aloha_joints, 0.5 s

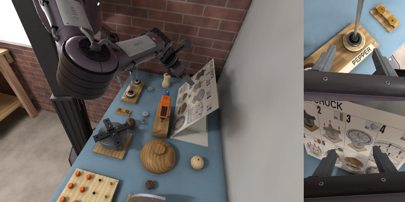R joints 46 66 -70 126 -31 -52 104, 509 -188 286, 72 8 -69, 11 -99 0, 68. L joints -34 33 -27 116 -26 -31 0, 238 38 84, 26 -56 -78, -91 -42 0, 69. Torso joints 947. Base. Camera 253 -761 680, 13 73 -67, 99 -11 8
[-0.586, 0.569, -0.473, 2.026, -0.451, -0.543, -0.007, 0.63, 0.799, 1.156, -1.219, 2.192, -0.536, -0.905, 1.813, 0.62, 0.947, 0.000, 0.000, 0.000]

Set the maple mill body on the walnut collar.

[-0.622, 0.610, -0.441, 2.070, -0.465, -0.529, 0.021, 0.63, 0.782, 0.916, -1.391, 2.066, -0.345, -0.910, 1.539, 0.62, 0.948, 0.000, 0.000, 0.000]
